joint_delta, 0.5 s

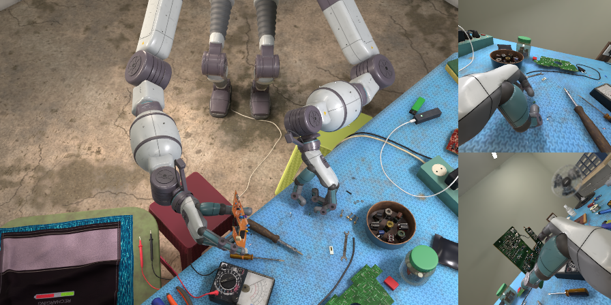R joints 109 11 -44 41 132 -29 -5, 1138 41 166, 12 99 -5, 97 -10 20, 69, tips 21 -5 154, 21 119 155, 8 49 133. L joints 91 34 -42 97 10 -84 113, 985 229 18, 60 -30 -74, -45 -89 -1, 13, tips 25 -35 133, 26 -81 135, 9 -55 93. Torso joints 168. Camera 1746 44 1397, -56 -3 -83, -6 100 0

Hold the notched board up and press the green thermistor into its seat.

R500500500500500500500485t501533502i502466502m500500499 L512454485464424412577496t500498500i500502500m500500498
